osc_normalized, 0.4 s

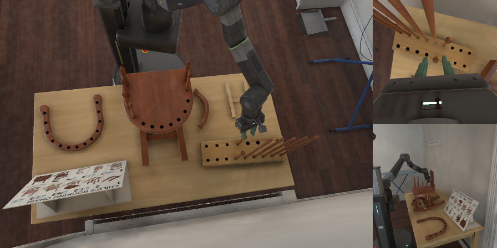R 536 -539 215, 21 -32 -93, -84 -55 0, 36. Base. Camera 231 -891 1303, 3 32 -95, 99 12 7

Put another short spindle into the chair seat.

[-0.006, 0.002, -0.155, -0.005, 0.014, 0.000, 0.35, 0.000, 0.000, 0.000]
